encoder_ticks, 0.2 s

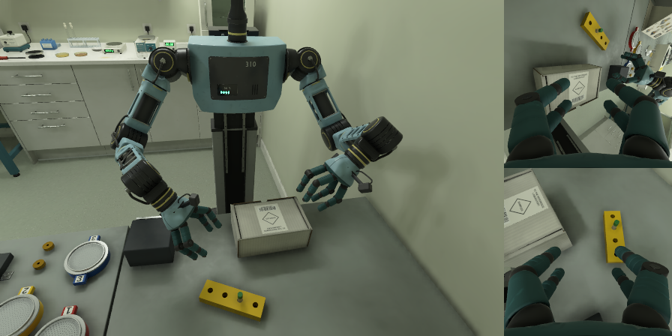R joints 28 32 -25 93 67 -74 49, 551 -132 918, 28 61 -74, 91 -42 0, 74, tips 18 -45 131, 19 45 131, -19 45 131, -19 -45 131. L joints 36 22 -10 93 69 -103 127, 527 146 1015, 10 -66 -74, 10 -73 67, 49, tips 18 33 131, 19 -33 131, -19 -33 131, -19 33 131. Torso joints 730. Base. Camera 977 -94 1469, -78 14 -60, 15 99 4
2371,2408,1762,3108,2814,1211,2604,74,18,-45,131,19,45,131,-19,45,131,-19,-45,131,2456,2300,1939,3108,2835,876,3495,49,18,33,131,19,-33,131,-19,-33,131,-19,33,131,730,0,0,2048

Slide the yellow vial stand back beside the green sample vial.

2366,2412,1764,3118,2814,1210,2608,75,18,-46,131,19,46,131,-19,46,131,-19,-46,131,2451,2302,1942,3119,2837,874,3500,50,18,33,131,19,-33,131,-19,-33,131,-19,33,131,730,41,0,2048
